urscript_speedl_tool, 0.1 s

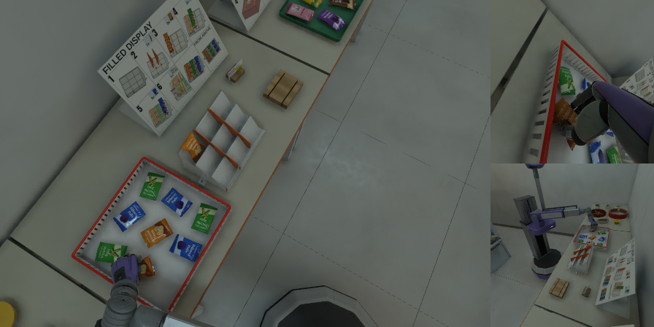R -312 1057 51, 20 97 10, -56 3 83, 24, tips 18 28 123, 21 66 123, 4 66 123, -9 32 78, -18 32 71. Base. Camera 1097, 1 94 34, 100 -1 0

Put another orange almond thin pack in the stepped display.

speedl(in_tool([-0.183, 0.091, -0.121, -0.64, 0.77, 0.64]), a=5)
rq_move(200)
set_thumb([0.000, 0.000, 0.000])
set_index([0.000, 0.000, 0.000])
set_middle([0.000, 0.000, 0.000])
set_ring([0.000, 0.000, 0.000])
set_little([0.000, 0.000, 0.000])
set_base([0.000, 0.000, 0.00])
